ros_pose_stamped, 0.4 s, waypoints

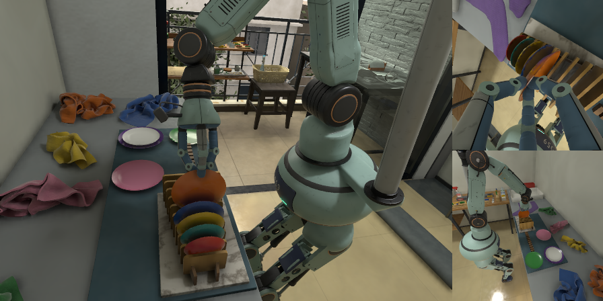R 351 164 197, 0 52 -85, -3 -85 -52, 0, tips 0 -9 146, 6 4 146, -5 4 146. Base. Camera 439 627 548, -24 -81 -53, -97 23 9
pose: {position: {x: 0.3514, y: 0.1640, z: 0.1974}, orientation: {x: -0.963, y: 0.013, z: 0.003, w: 0.270}}
gripper: {position: 0.0000}
thumb: {thumb_x: 0.0000, thumb_y: -0.0093, thumb_z: 0.1458}
index: {index_x: 0.0057, index_y: 0.0040, index_z: 0.1461}
middle: {middle_x: -0.0049, middle_y: 0.0042, middle_z: 0.1462}
base: {forward: 0.0000, left: 0.0000, turn_left: 0.000}

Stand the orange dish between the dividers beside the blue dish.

pose: {position: {x: 0.3513, y: 0.1682, z: 0.1616}, orientation: {x: -0.969, y: 0.012, z: 0.000, w: 0.246}}
gripper: {position: 0.0105}
thumb: {thumb_x: 0.0000, thumb_y: 0.0067, thumb_z: 0.1367}
index: {index_x: -0.0140, index_y: -0.0082, index_z: 0.1312}
middle: {middle_x: 0.0150, middle_y: -0.0082, middle_z: 0.1305}
base: {forward: -0.0002, left: -0.0001, turn_left: 0.000}
